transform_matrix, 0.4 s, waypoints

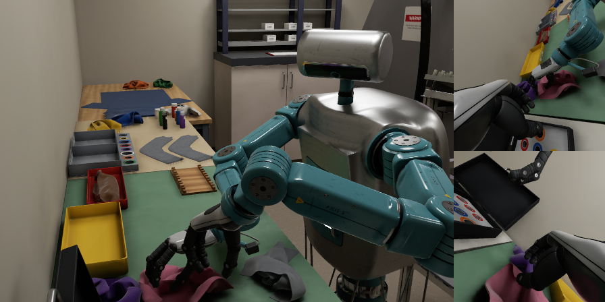R 605 192 53, 53 14 -84, 81 21 55, 31, tips 15 24 124, 21 70 125, 4 70 125. L 537 331 163, 0 0 -100, -66 75 0, 32, tips 15 -24 124, 21 -70 125, 4 -70 125. Base. Camera 704 983 589, -27 -91 -31, -96 28 0
right matrix: -0.248 0.812 0.528 0.605 0.969 0.207 0.137 0.192 0.002 0.546 -0.838 0.053; gripper: 0.031; thumb: 0.015 0.024 0.124; index: 0.021 0.070 0.125; middle: 0.004 0.070 0.125
left matrix: -0.750 -0.662 0.001 0.537 -0.662 0.750 0.001 0.331 -0.001 0.000 -1.000 0.163; gripper: 0.032; thumb: 0.015 -0.024 0.124; index: 0.021 -0.070 0.125; middle: 0.004 -0.070 0.125
base: 0.000 0.000 0.000

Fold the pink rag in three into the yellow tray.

right matrix: -0.248 0.812 0.528 0.608 0.969 0.207 0.137 0.193 0.002 0.545 -0.838 0.046
left matrix: -0.749 -0.662 0.001 0.537 -0.662 0.749 0.001 0.330 -0.001 0.000 -1.000 0.163; gripper: 0.031; thumb: 0.016 -0.024 0.124
base: 0.000 -0.001 0.000
